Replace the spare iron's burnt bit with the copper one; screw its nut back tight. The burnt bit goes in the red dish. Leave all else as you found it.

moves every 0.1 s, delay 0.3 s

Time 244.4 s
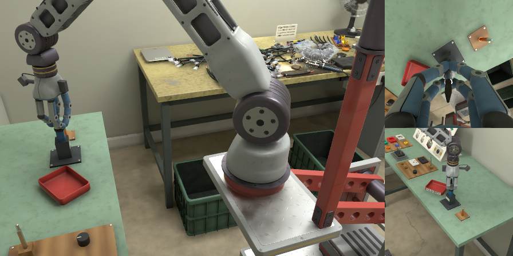C532 R400623462500600500501500600000t519495646i518505646m482504646r482494646e477508442

R500500500500441501500
R500499500500441500500
R500500500500441500500i500479488
R500500500500440500500
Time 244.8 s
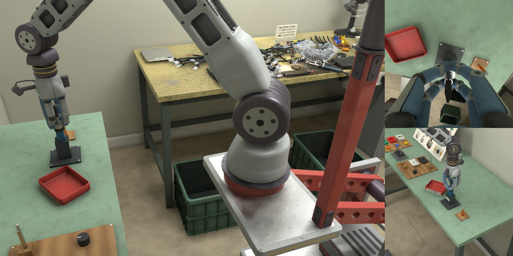C532 R400623462500600500427500568000t519497645i518504646m482502645r482496645e478508442

R501500500500440500500m500482490
R500500500500441500500
R500500500500441500500
R500500500500441500500
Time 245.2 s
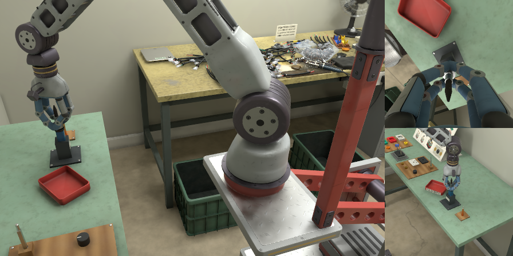C532 R400623462500600500400500491000t519497645i518504646m482502644r482496645e477508442

R501500500500441500500t500512494
R501500500500441500500
R501500500500441501500
R500500500500440501500
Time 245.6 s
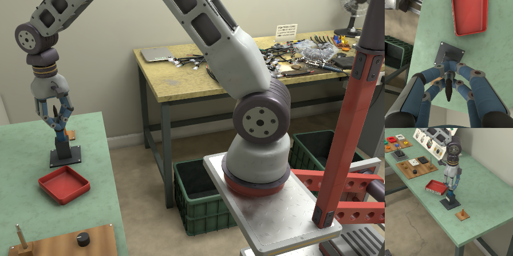C532 R400623462500600500439500421000t519497645i518505646m482502644r482496645e477508442

R500500500501440500500
R500500500501441500500m500482490
R500500500500441500500t499511494i500479488m500483491r500520489
R500500500500441500500t499502497i500490493m500494496r500509494
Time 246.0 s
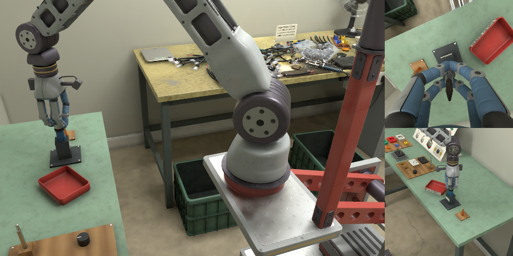C532 R400623462500600500518500402000t519497645i518505646m482502644r482495646e477508442

R500500500500448500500t500487501i500508499m500512501r500492499
R501500500500468500500t500480502i500519501m500522503r500482501
Rt500479502i500522502m500524503r500480502
Rt500488501m500517502
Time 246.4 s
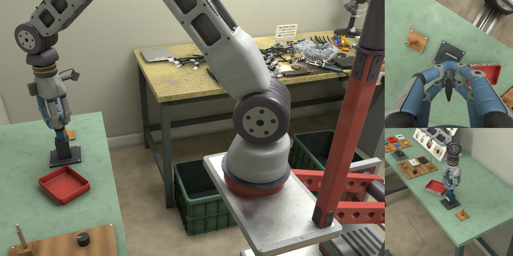C532 R400623462500600500583500445000t519495644i518504644m482502643r482495645e477508442

Rt500497500i500506500m500506500r500495500
R499500500500507500500i500501500m500501500
R499500500500528500500m500498500
R499500500500547500500
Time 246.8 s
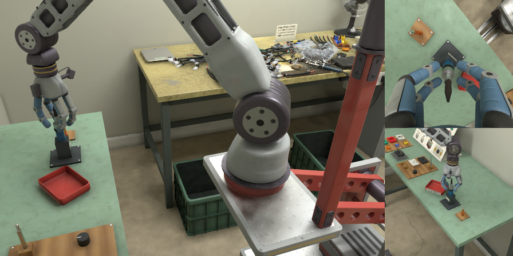C532 R401623462500600500589500454033t519475646i518524646m482525647r482476647e477508442

R499500500500557500500m500499500
R497500500500559500500
R495500501500559500500
R493500502500559500500
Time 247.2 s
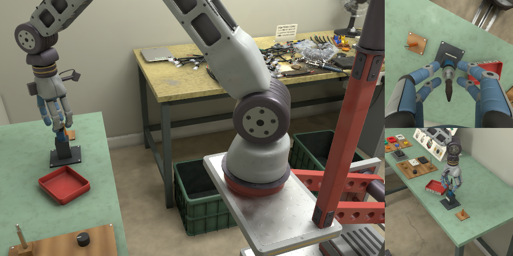C532 R400623462500600500551500414032t519476646i518524646m482524647r482476646e477508442

R493500505500559500500
R495500508500559500500
R499500509500558500500
R503500508499558500500
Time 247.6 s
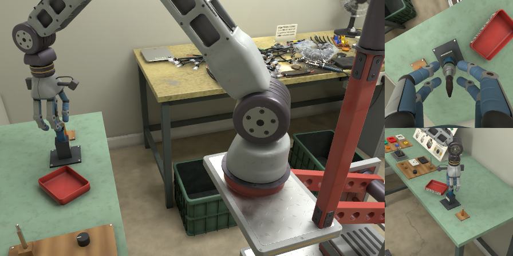C532 R398623463500600500471500404032t519476646i518524646m482524647r482476646e476510443

R506500506499559500500
R508500504500559500500
R509500501500559499500
R509500500500559500500
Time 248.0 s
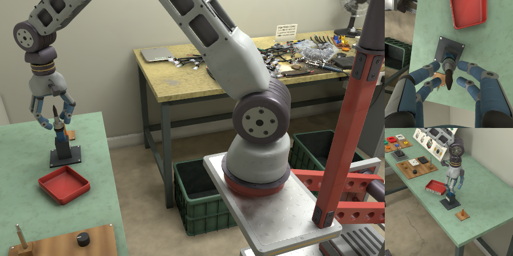C532 R399623466500600500410500457032t519476646i518524646m482524647r482476646e476510444

R509500498500559500500
R509499496500559500500
R507500494500559500500
R506500493500558500500
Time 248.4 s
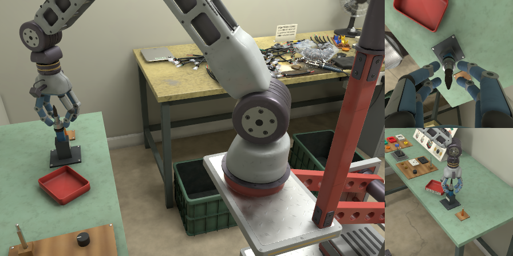C532 R402623466500600500407500538032t519476646i518524646m482524647r482476646e478508444

R504500492499558500500
R503499491499559500500t500502500i500498500m500498500r500502500
R501500491500559499500t500505500i500496500m500495500r500505500
R499500491500559499500
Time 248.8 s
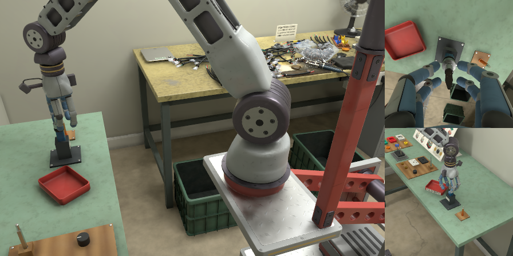C532 R405623464500600500465500594032t519476646i518524646m482524647r482476646e480506442

R497501492500559500500t500505500i500496500m500495500r500505500
R495500492500559500500t500505500i500496500m500495500r500505500
R494500494500559500500t500499500i500496500m500495500
R493500495500559500500t500499500i500501500m500495500r500505500
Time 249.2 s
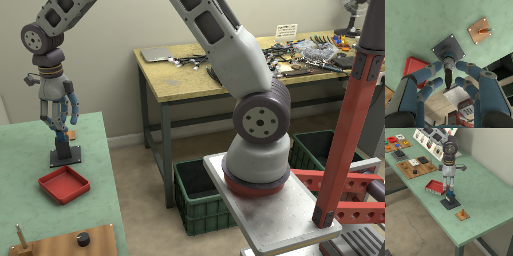C532 R404623460500600500546500589024t519480647i518520646m482519647r482481646e480506441

R492500497500559500500m500495500r500505500
R492500498500552500500m500495500r500505500
R495500499500531500500m500495500r500505500
Rm500495500r500505500
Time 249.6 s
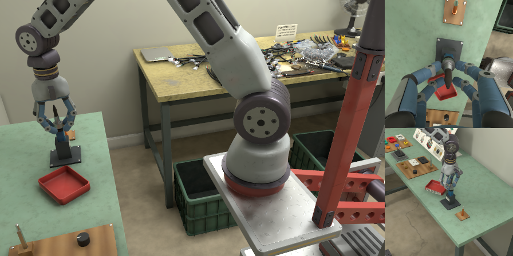C532 R402623458500600500596500526025t519479647i518520647m482513647r482486646e478507440

R500500500500502500500m500495500r500505500
Rm500495500r500505500
Rt500505498i500494498m500495497r500505497
Rt500512496i500485495m500487493r500513493
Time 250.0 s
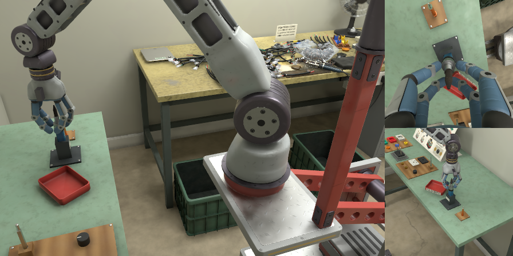C532 R400623458500600500600500499026t519479647i518521647m482507647r482492647e478508440

R502500500500485500500t500517493i500478491m500479487r500520488
R506500501500463500500i500478491r500520489
R508500503500447500500t500516494m500479489r500520489
R508500505500442500500m500480489
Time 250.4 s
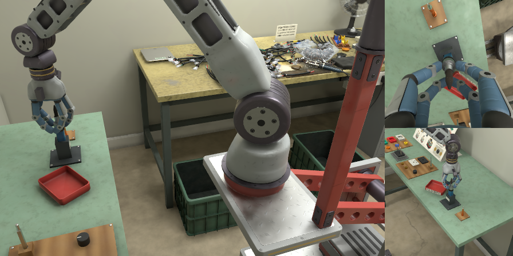C532 R401623458500600500600500505020t519482646i518518646m482505646r482494645e478507440

R507499506500441500500
R506499507500441500500
R505500508500440500500
R503500509500440500500
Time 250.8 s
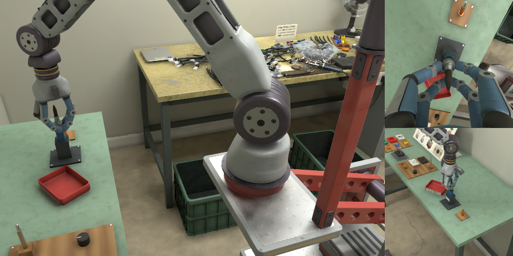C532 R404623459500600500567500574020t519482646i518518646m482505645r482494645e480506440

R501500509500441500500
R499500509500441500500
R497500509500441500500
R495500508500441500500
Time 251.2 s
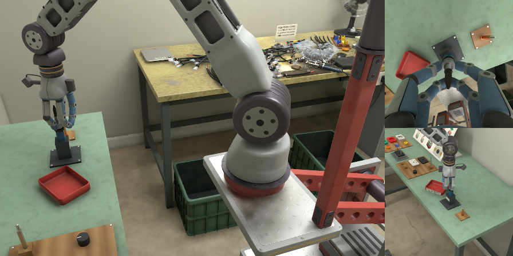C532 R405623463500600500490500600020t519482646i518518646m482505645r482494645e480506442

R494499506500441501500
R493499505500440501500
R492500503500440500500
R491500502500441500500
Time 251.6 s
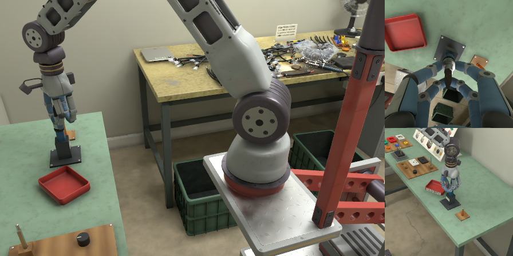C532 R403623466500600500420500560020t519482646i518518646m482505645r482494645e479507444

R491500499500441500500
R491500498500441501500
R492500496501440501500
R493499494501440500500
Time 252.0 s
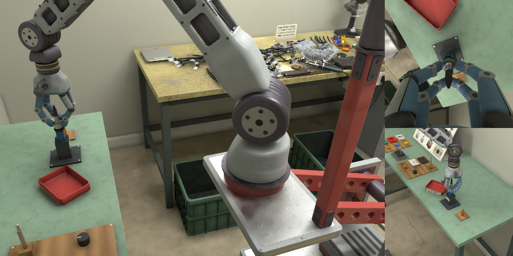C532 R400623467500600500402500481020t519483646i518518646m482505645r482494645e477509444

R494500493500441500500
R496500492500441500500
R498500491500441500500
R500500491500441500500
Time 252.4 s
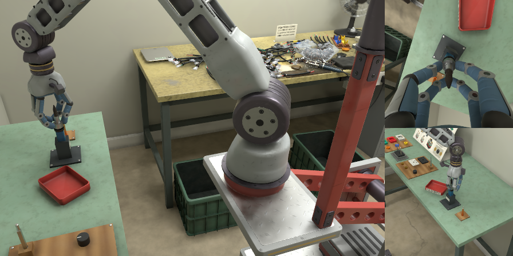C532 R396623465500600500449500414020t519483646i518518646m482505645r482494645e475510443

R501500491500441500500
R503499491500441500500
R505500492500441500500
R507500494500441501500
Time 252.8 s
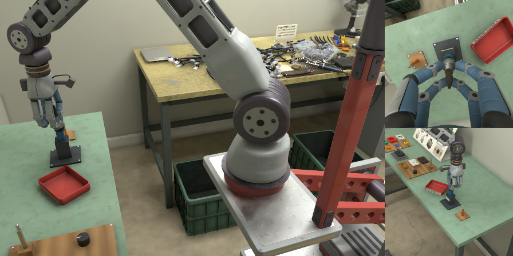C532 R396623461500600500529500404020t519483646i518518646m482505645r482494645e475510442

R505498496500455501500
R503496498500478500500
R501494499500494500500
R500492500
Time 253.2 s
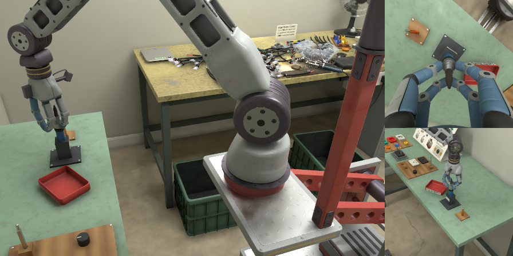C532 R398623458500600500587500452020t519483646i518518646m482505645r482494645e476508440

R500493500
hold
R500499500
hold
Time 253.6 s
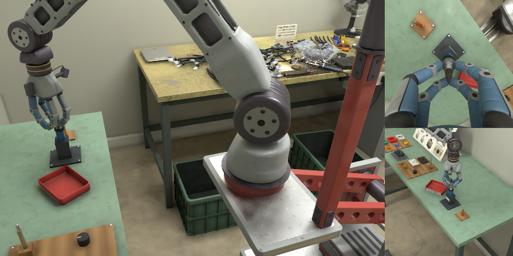C532 R398620458500600500590500456020t519483646i518518646m482505645r482494645e478507440

hold
R500493500
R500483500
R499473500
R499468500
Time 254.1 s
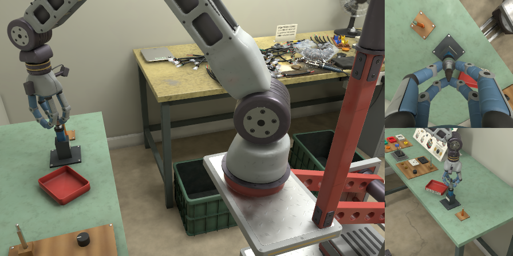C532 R398619458500600500590500456020t519483646i518518646m482505645r482494645e478507440

R500467500
R500466500
R496472496500501499500
R489478490500502499500
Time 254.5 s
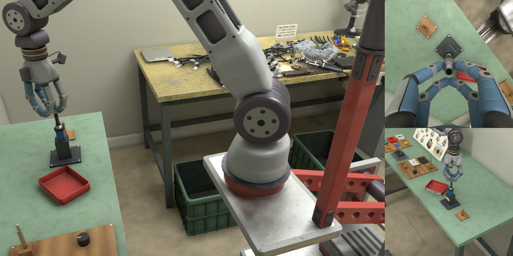C532 R398607458500600500590500456020t519483646i518518646m482505645r482494645e483504439

R481490483500507500500
R475499477500515500500
R471510475500523500500
R469516475500530500500
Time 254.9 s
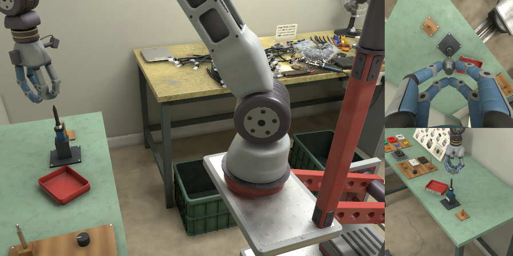C532 R394598454500600500588500452020t519483646i518518646m482505645r482494645e483504437

R473523480500535500500
R478532486500539500500
R486541494500541500500
R493548501499541500500
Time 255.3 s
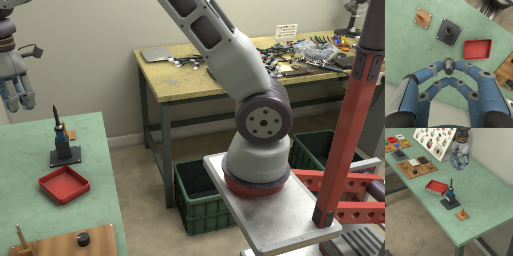C532 R383604445500600500563500422020t519483646i518518646m482505645r482494645e472511434

R498552505499538501500
R500555506500533501500
R501554505500526500500
R501551503500518500500
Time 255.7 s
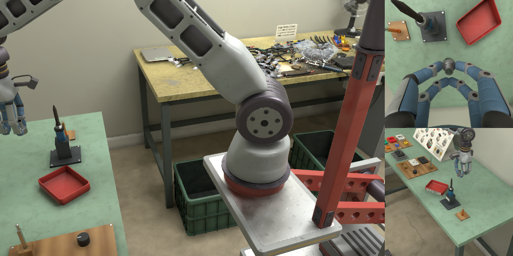C532 R379622444500600500511500401020t519483646i518518646m482505645r482494645e464519434

R501541502500511500500
R500530500
R500521500
R500516500t500515494m500481490r500519490
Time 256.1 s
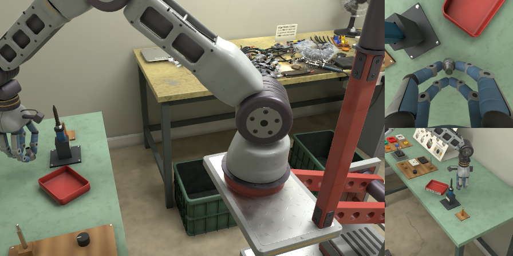C532 R379643445500600500483500401020t519483646i518518646m482505645r482494645e457527436

R500511500t500507498i500490497m500490496r500510496
Rt500499500i500500501m500499500r500501500
Ri500501500m500501500r500499500
hold
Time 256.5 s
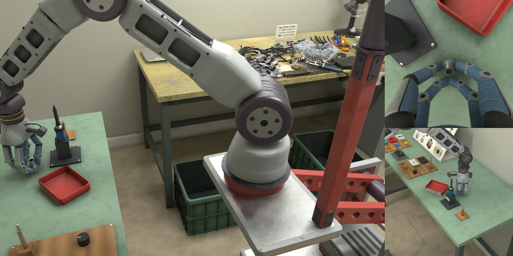C532 R379650445500600500482500402020t519482647i518518646m482505646r482494645e454530436

Rt500500499i500501499m500500499r500500499
Rt500499499m500501499r500499499
Rt500495500i500505500m500505500r500495500
R500498500t500493500i500508500m500512500r500488500
R500488500t500495500i500506500m500515501r500486501
R500476500t500499500i500503500
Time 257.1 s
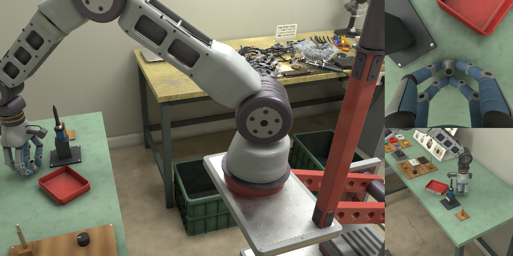C532 R379651445500600500482500402025t519480646i518521646m482507645r482492645e454530436

R500460500i500499501r500494501
R500450500i500500501m500499500r500501500
R500443500t500503500i500496500m500495500r500504500
R500444500t500504500i500493500
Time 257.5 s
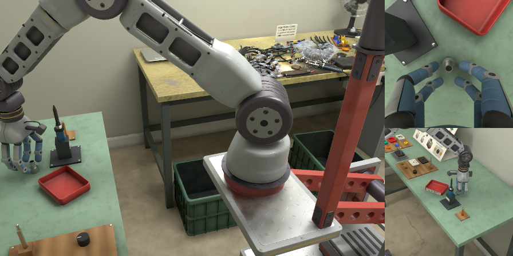C532 R379644445500600500482500402037t519474646i518527646m482522646r482478646e458526436

R500444500t500504500m500496500r500504500
R500446500t500504500i500495500r500503500
R501452501t500504500i500495500
R502461503t500504500i500496500
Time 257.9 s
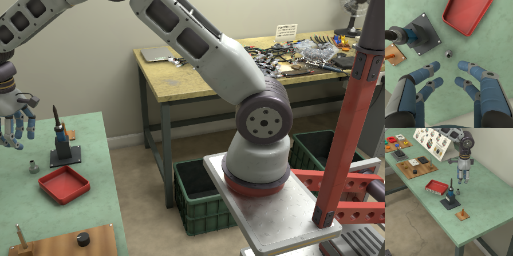C532 R379621445500600500482500402029t519478646i518523647m482518646r482481646e466517435

R508472510500501500500i500495499m500495499r500504499
R515480517500504500500t500500501i500499500m500499500r500500501
R524488526500511500500t500501499i500497499m500498499r500502499
R529494531500517500500t500501500i500500501m500502500r500499500
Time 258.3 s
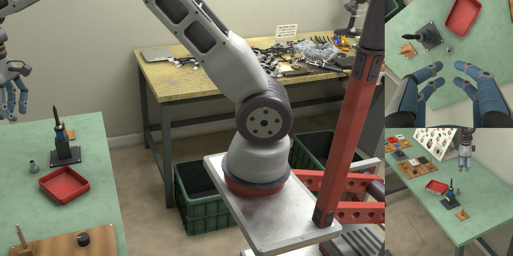C532 R380603446500600500482500402018t519483646i518517647m482516646r482484646e471512435

R529498531500521500500m500502501r500499500
R525501528500523499500
R519509521500523499500
R513518514500521499500i500500499
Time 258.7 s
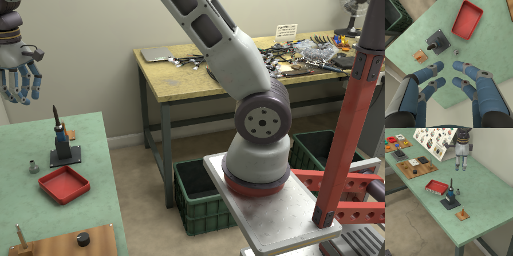C532 R390598457499600500465500406016t519484646i518515647m482515646r482485646e480506439

R507525507500516500500
R503529504500510500500
R501527501
R500522500t500501500i500499500m500498499
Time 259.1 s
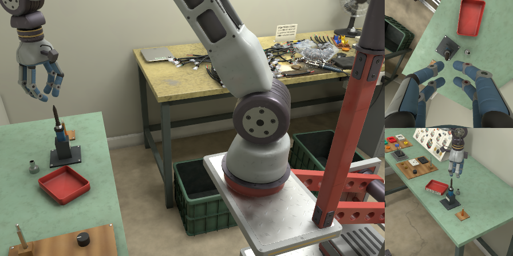C532 R397603465500600500438500421016t519484646i518516647m482516647r482484646e482505442

R500512499t500505500i500496500m500494499r500504500
Rm500495500
R500500500t500505500i500496500m500496500r500504500
Rt500505500i500496500m500496500r500504500
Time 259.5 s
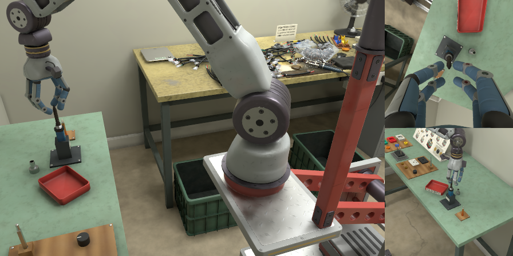C532 R397613465500600500434500425015t519485646i518515646m482516646r482484646e479507443

Rt499500500i500501500m500495500r500504500
Rr500504500
Rt500499499m500495500r500504500
Ri500499500r500504500
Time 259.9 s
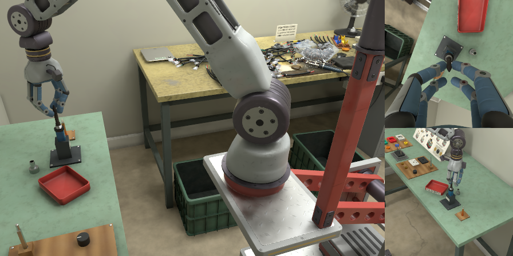C532 R397613465500600500434500425007t519490647i518513647m482510646r482489646e479507443

Rt500503499i500497499m500498499r500502499
Rt500508497i500489496m500491495r500509495
Rt500512495i500483492m500484491r500516491
Rt500513494i500480491m500482490r500518491
